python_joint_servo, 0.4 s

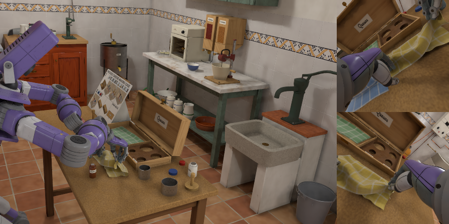R joints 98 58 -83 120 41 -70 68, 518 -186 77, 2 0 -100, 100 2 2, 0, tips 15 40 125, 21 51 126, 4 49 125, -13 47 122. L joints 100 22 -99 115 32 -89 98, 462 -12 21, 0 1 -100, -100 -2 0, 30, tips 15 -24 125, 21 -68 126, 4 -69 125, -13 -70 122. Torso joints 412. Base. Camera -39 -1528 877, 48 80 -35, 87 -49 8
right.servo_j([1.709, 1.010, -1.443, 2.092, 0.723, -1.224, 1.182])
right.gripper.move(0.000)
right.move_thumb(0.015, 0.040, 0.125)
right.move_index(0.021, 0.051, 0.126)
right.move_middle(0.004, 0.049, 0.125)
right.move_ring(-0.013, 0.047, 0.122)
left.servo_j([1.753, 0.390, -1.722, 1.999, 0.566, -1.546, 1.719])
left.gripper.move(0.030)
left.move_thumb(0.015, -0.024, 0.125)
left.move_index(0.021, -0.068, 0.126)
left.move_middle(0.004, -0.069, 0.125)
left.move_ring(-0.013, -0.070, 0.122)
torso.move(0.412)
base.move(0.000, 0.000, 0.000)

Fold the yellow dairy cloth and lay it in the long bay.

right.move_thumb(0.019, 0.075, 0.107)
right.move_index(0.019, 0.031, 0.117)
right.move_middle(0.005, 0.040, 0.120)
left.servo_j([1.752, 0.390, -1.724, 1.994, 0.548, -1.540, 1.720])
left.move_index(0.021, -0.068, 0.125)
